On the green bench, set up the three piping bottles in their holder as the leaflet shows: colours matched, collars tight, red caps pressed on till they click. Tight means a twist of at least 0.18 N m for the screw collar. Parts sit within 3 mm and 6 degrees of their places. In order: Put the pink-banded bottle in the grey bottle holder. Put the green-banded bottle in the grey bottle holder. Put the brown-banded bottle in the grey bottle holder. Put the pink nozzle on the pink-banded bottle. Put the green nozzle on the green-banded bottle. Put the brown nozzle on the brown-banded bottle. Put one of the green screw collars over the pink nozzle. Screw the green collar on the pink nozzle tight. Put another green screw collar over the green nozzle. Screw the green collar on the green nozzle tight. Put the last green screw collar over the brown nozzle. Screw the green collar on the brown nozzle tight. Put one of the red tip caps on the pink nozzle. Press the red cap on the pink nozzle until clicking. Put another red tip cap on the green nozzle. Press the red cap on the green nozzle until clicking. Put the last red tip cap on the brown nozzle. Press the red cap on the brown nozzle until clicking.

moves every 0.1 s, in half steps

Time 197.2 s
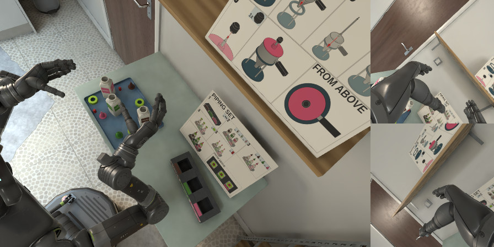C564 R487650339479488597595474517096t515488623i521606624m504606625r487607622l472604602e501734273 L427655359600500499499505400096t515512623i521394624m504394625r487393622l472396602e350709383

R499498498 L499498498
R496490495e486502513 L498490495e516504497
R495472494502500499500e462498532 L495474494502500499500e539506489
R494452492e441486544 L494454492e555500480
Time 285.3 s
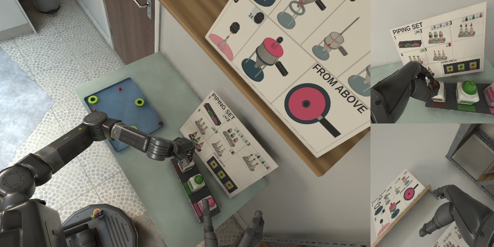C564 R545633263520489597594474478096t515488623i521606624m504606625r487607622l472604602e513724220 L534730323528593476438498422008t515468624i516435625m507456567r490459559l479460554e440717347

hold
Lt501498500i500503500
Lt500499500i500500501
Lt500501500i500499500
L499496498t500502500i500498500
L496476500t500502500i500497500
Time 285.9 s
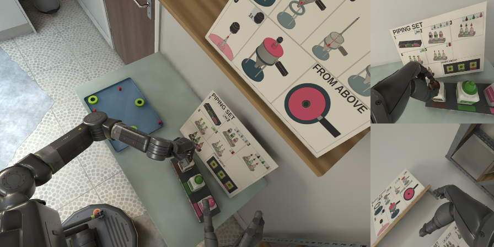C564 R545633263520489597594474478096t515488623i521606624m504606625r487607622l472604602e513724220 L534730323527593476438498422010t515470624i516434625m507456567r490459559l479460554e440717347

L495452502t500503500i500496500
L493430503t500510500i500491500m500500502r500500502l500500502e510462507
L493428503t500510500i499493500m500501505l500500503
L495448502m500500505l500500503
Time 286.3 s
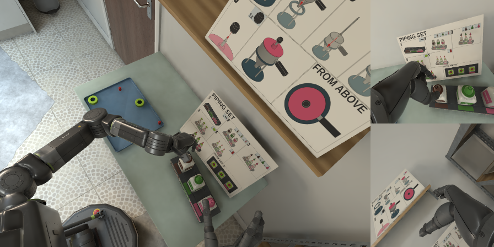C564 R545633263520489597594474478096t515488623i521606624m504606625r487607622l472604602e513724220 L533718324528593476438498422023t515480624i515425626m507457570r490459561l478460556e442711348

L496476500m500500504r500500502
Lm499500503l500500502
Lr500500502
Lm500500501r500500502
Lt500501500i500498500m500500501
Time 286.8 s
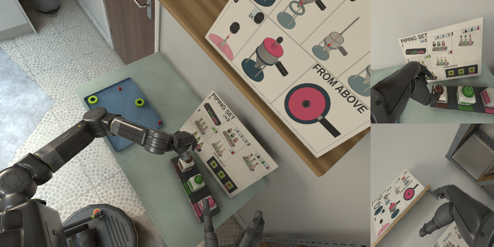C564 R545633263520489597594474478096t515488623i521606624m504606625r487607622l472604602e513724220 L533717324528593476438498422025t515481624i515425626m506457574r490459564l478460558e442709348

Lt500508501i501491501m500499511
Lt500518501i504481501m498487533
Lt500526499i507476499m498459546r500501501l501501501
Lt501523498i506480498m500446538
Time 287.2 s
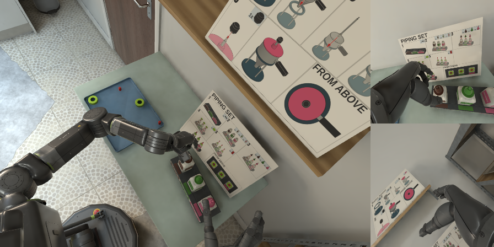C564 R545633263520489597594474478096t515488623i521606624m504606625r487607622l472604602e513724220 L533717324528593476438498422059t515499626i519406627m504443609r490459565l478460559e442709348

Li505488497m502452516r500501501
Li503495499m502473502r500500501
hold
hold
